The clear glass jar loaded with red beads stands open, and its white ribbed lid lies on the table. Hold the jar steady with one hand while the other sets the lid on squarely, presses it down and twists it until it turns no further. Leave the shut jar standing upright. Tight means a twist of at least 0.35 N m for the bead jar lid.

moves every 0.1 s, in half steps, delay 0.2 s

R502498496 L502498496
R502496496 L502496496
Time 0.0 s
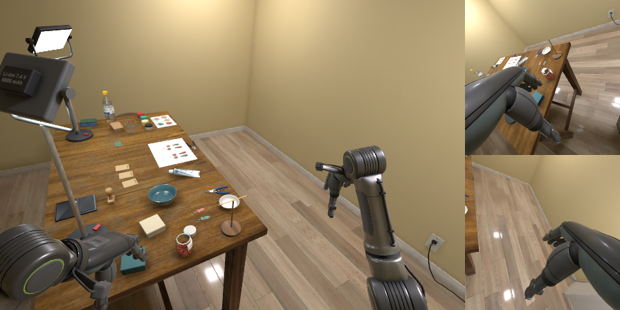C531 R590628404500600500528500596114t518487647i525624648m505625649r485625645l467623622e604637326 L448629330500600500472500404114t518513647i525376648m505376649r485375645l467377622e404634258

R502488496e498490499 L502488496e498490504
R502478496e497480501 L502476496e498480504
R502464496e499468502 L502464496e497468505
R502452496e498454499 L502452496e497456505
R502442496e495440496 L501440498e501444503
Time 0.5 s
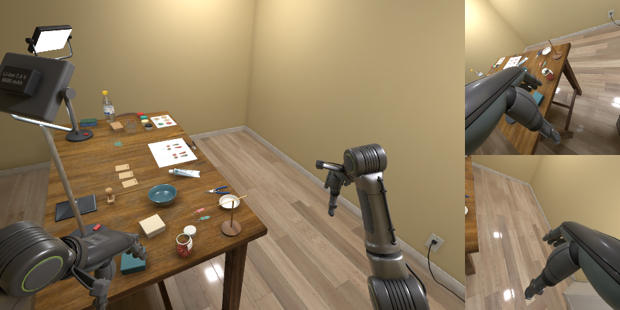C531 R590626404500600500528500596114t518487647i525624648m505625649r485625645l467623622e604636326 L448627330500600500472500404114t518513647i525376648m505376649r485375645l467377622e404633258

R502430496e491422487 L501430498e508432497
R502430496e491422487 L502430496e508432497
R503430495e491424487 L502430496e507434499
R502436496e495434493 L502436496e502440501
R502440496e497438496 L503438499e501440503
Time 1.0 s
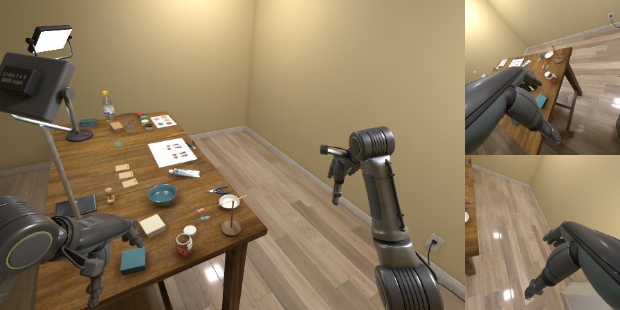C531 R590614404500600500528500596114t518487647i525624648m505625649r485625645l467623622e603623324 L448614330500600500471500404114t518513647i525376648m505376649r485375645l467377622e405622257

R502442496e499446502 L503442499e497446505
R502442496e499444502 L502442496e497444505
R502440496e498442499 L502440496e497444505
R502440496e496438498 L502438496e498442504
R502438496e495438497 L502438496e500442504
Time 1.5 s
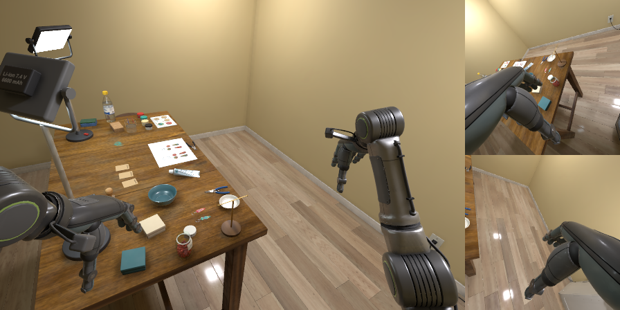C531 R590602404500600500528500596114t518487647i525624648m505625649r485625645l467623622e603611324 L448603330500600500471500404114t518513647i525376648m505376649r485375645l467377622e405610257

R502442496e499444502 L502442496e497444505
R502442496e499444502 L502442496e497446505
R502444496e499446502 L501442498e497446505
R502444496e497444501 L501442498e497446505
R503442495e496442498 L502440496e498444504
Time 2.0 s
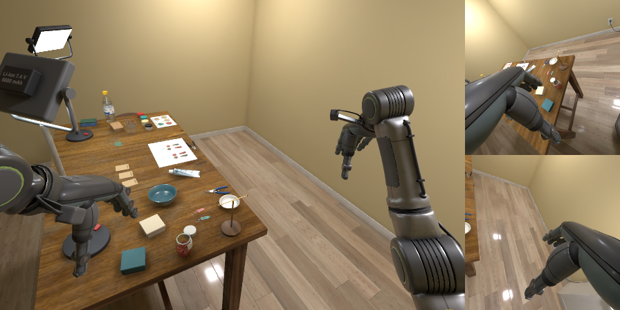C531 R590591404500600500528500596114t518487647i525624648m505625649r485625645l467623622e603599324 L448591330500600500472500404114t518513647i525376648m505376649r485375645l467377622e405598257

R503440495e496440498 L502440496e498444504
R503440495e496440498 L502440496e498442504
R503442495e497442501 L502442496e497444505
R502442496e497444501 L502442496e497444505
R502448496e501452507 L502446496e492450507
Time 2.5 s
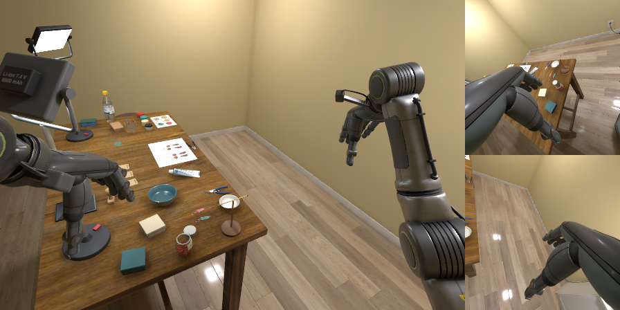C531 R590579404500600500528500596114t518487647i525624648m505625649r485625645l467623622e603588324 L448579330500600500472500404114t518513647i525376648m505376649r485375645l467377622e405586257

R502456496e504466515 L502454496e487458514
R502468496e505476513 L502466496e488470512
R502480496
hold
L502494496
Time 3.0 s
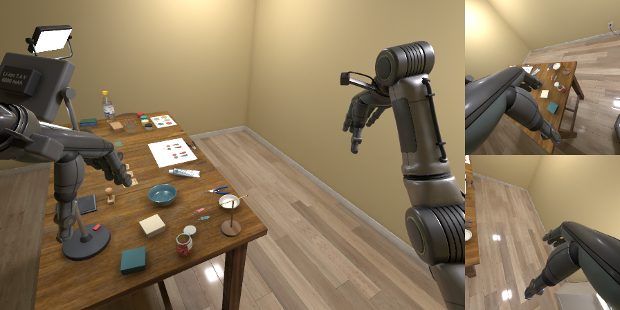C531 R590570404500600500528500596114t518487647i525624648m505625649r485625645l467623622e604580326 L448571330500600500472500404114t518513647i525376648m505376649r485375645l467377622e404577258

hold
hold
hold
L502496496
R503494495 L502492496
R501486494e497488501 L502484496e498488504
